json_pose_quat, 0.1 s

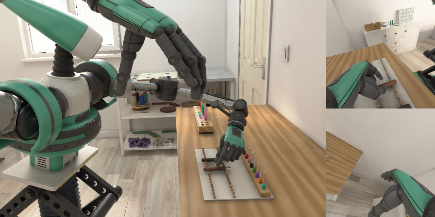R 482 -387 434, 0 0 -100, 100 0 0, 96, tips 15 -12 123, 21 106 124, 4 106 125, -13 107 122, -28 104 102. L 525 159 49, -44 -20 -87, -24 97 -10, 8, tips 15 -31 124, 16 -63 126, 6 -44 74, -10 -40 66, -21 -38 59. Base. Camera 600 -780 522, -26 92 -28, 97 26 -5
{"right": {"position": [0.482, -0.387, 0.434], "rotation": [0.000, 0.707, 0.708, 0.000], "gripper": 0.096, "thumb": [0.015, -0.012, 0.123], "index": [0.021, 0.106, 0.124], "middle": [0.004, 0.106, 0.125], "ring": [-0.013, 0.107, 0.122], "little": [-0.028, 0.104, 0.102]}, "left": {"position": [0.525, 0.159, 0.049], "rotation": [0.239, 0.106, -0.962, 0.077], "gripper": 0.008, "thumb": [0.015, -0.031, 0.124], "index": [0.016, -0.063, 0.126], "middle": [0.006, -0.044, 0.074], "ring": [-0.010, -0.040, 0.066], "little": [-0.021, -0.038, 0.059]}, "base": [0.000, 0.000, 0.000]}

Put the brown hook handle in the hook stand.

{"left": {"position": [0.526, 0.160, 0.043], "rotation": [0.239, 0.101, -0.963, 0.076], "index": [0.015, -0.063, 0.126], "middle": [0.006, -0.044, 0.073], "little": [-0.021, -0.039, 0.059]}}
